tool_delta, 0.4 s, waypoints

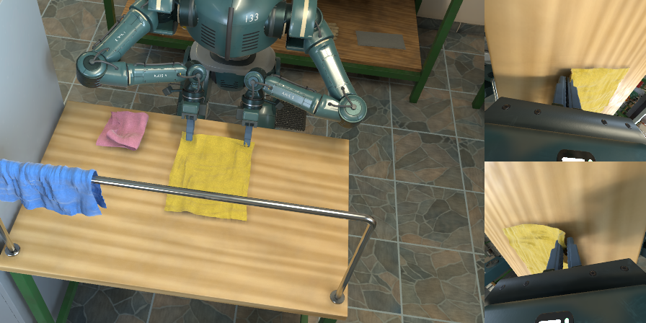R -70 1375 1157, -5 88 -47, 10 48 87, 9. L 112 1377 1142, -6 88 -47, -10 -47 -88, 2. Base. Camera 2210, 6 79 61, 100 -7 0

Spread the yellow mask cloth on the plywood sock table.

R500509502498500500496 L500491502503500500499 B500500500
